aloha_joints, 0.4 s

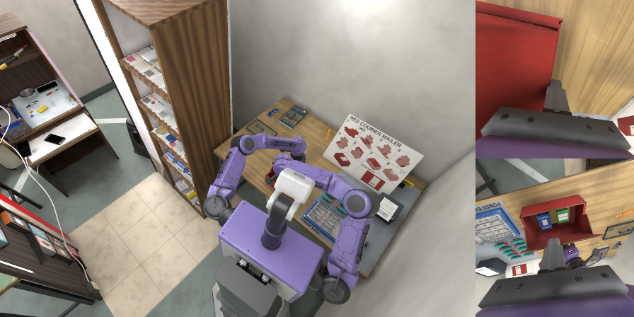R joints 135 -6 65 96 -48 -74 125, 435 113 367, 39 0 -92, 19 98 8, 0. L joints 109 17 45 71 -28 -68 -51, 591 105 212, -3 -17 -99, 97 -23 1, 0. Torso joints 794. Base. Camera -243 -63 1442, 48 33 -82, 56 -83 0
[1.894, 0.292, 0.791, 1.238, -0.483, -1.187, -0.894, 0.00, 2.357, -0.103, 1.143, 1.673, -0.836, -1.294, 2.174, 0.00, 0.794, 0.000, 0.000, 0.000]

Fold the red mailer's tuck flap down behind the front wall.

[1.887, 0.289, 0.794, 1.224, -0.473, -1.201, -0.899, 0.00, 2.418, -0.197, 1.092, 1.750, -1.000, -1.223, 2.338, 0.00, 0.794, 0.000, 0.000, 0.000]
